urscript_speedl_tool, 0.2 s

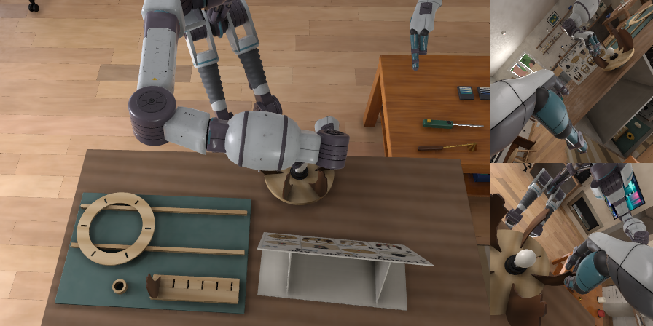R 212 1211 763, 33 94 10, -8 -7 99, 15, tips 22 40 153, 34 75 155, 9 76 155. L 494 1158 1066, 9 93 -36, 30 32 90, 83, tips 21 14 152, 22 -125 154, 8 -54 93. Base. Camera 1394, -4 86 51, 100 4 0

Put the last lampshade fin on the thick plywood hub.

speedl(in_tool([-0.036, 0.008, -0.098, 0.00, 0.00, 0.00]), a=5) # right
rq_move(221) # right
set_thumb([0.000, 0.000, 0.000]) # right
set_index([0.000, 0.000, 0.000]) # right
set_middle([0.000, 0.000, 0.000]) # right
speedl(in_tool([0.000, 0.000, 0.000, 0.00, 0.00, 0.00]), a=5) # left
rq_move(77) # left
set_thumb([0.000, 0.000, 0.000]) # left
set_index([0.000, 0.000, 0.000]) # left
set_middle([0.000, 0.000, 0.000]) # left
set_base([0.000, 0.000, 0.00])
